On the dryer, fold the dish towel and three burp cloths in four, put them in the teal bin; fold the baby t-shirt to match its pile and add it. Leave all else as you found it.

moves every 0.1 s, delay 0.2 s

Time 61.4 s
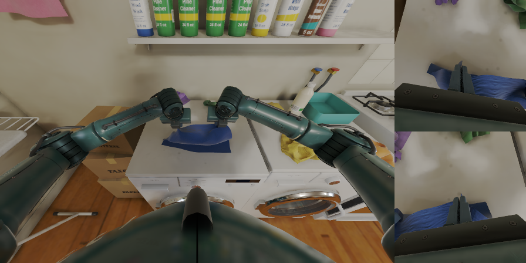C544 R520601359499586550600502499002e586565296 L476601359501587550600500500002e410568299 E500545

R503502500
hold
hold
hold
R503490506502500498500 L498489506502500501500
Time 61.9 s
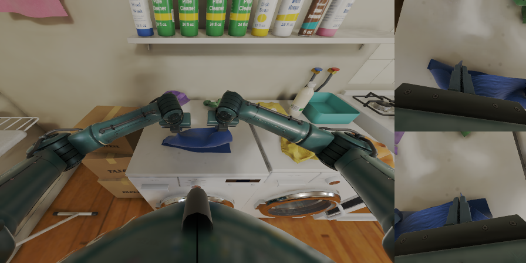C544 R520602356500587550600501498002e587566295 L476602356501587550600500500002e409568298 E500545

R502479512504500498500 L498478511503500501500
R501473514505500499500 L498472514504500501500
R500473514505500499500 L499473513505500501500
R500472514505500499500 L500473513505501501500
R500472514505500499500e496484507 L500473514505501500500
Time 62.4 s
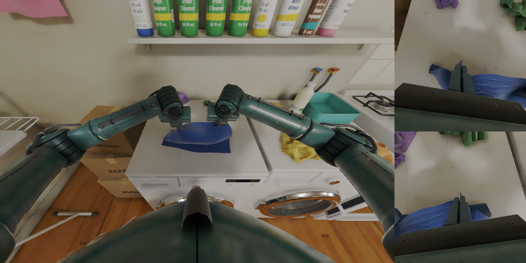C544 R519595359500584554600501499002e586564297 L476595360500585553600500500002e410565300 E500545

R500471515505500499500 L500471516505500500500
R500470517505500499500 L500470518506500500500
R500469518506500500500 L500469518506500500500
R500469518506500500500 L500469518506500500500
R500470518506500500500 L500469518506500501500
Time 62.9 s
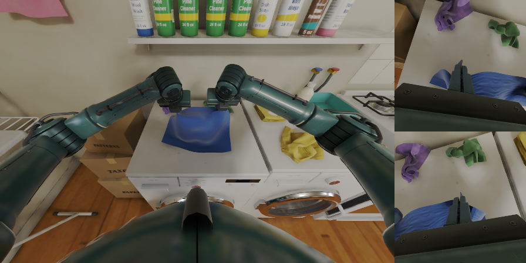C544 R519582366501580560600500499002e583556300 L476582366500580560600500499002e412559303 E500545

R500470518506500500500 L500470518506500501500e506482506
R500469518506500500500 L500470518506500500500e504482505
R500469518506500500500 L500470518506500500500
R500469518506500500500 L500469518505500500500
R500469517506500500500 L500469518505500500500
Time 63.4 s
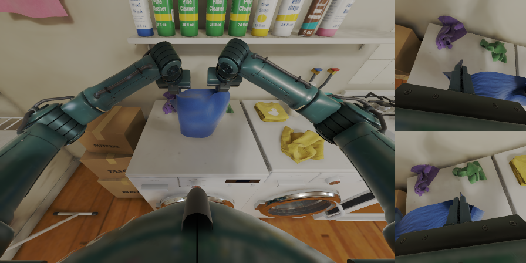C544 R519564377501573569600500499002e580549303 L476564377500573569600501500002e414551306 E500545

R501470517505500500500e495481503 L500469518506500500500
R500472516505500500500e494482503 L500472516506500500500
R500481510504500500500e495492502 L500482510
R500493504e498497501
hold
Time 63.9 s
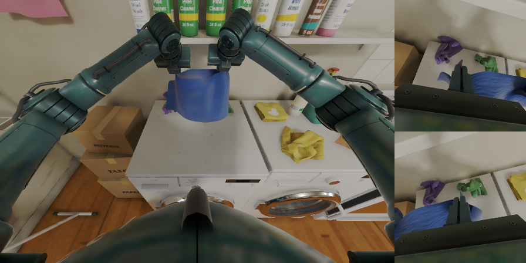C544 R519549386501566575600500499002e577541305 L476549386500566575600500500002e419543308 E500545

L500500500
hold
hold
hold
hold
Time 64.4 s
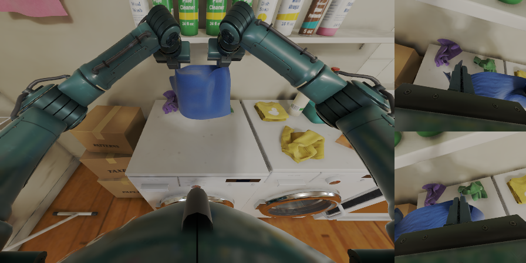C544 R519546387501564577600500499002e576539305 L476546387500565576600500500002e419542308 E500545

hold
hold
hold
hold
hold
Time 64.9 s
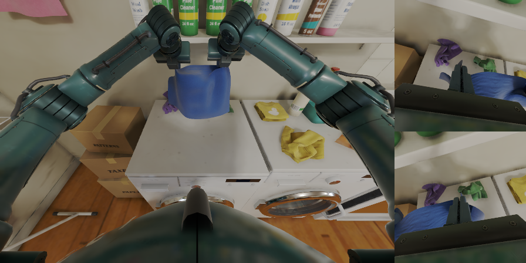C544 R519546387501564577600500499002e576540305 L476546387500565576600500500002e419542308 E500545

hold
hold
hold
hold
hold
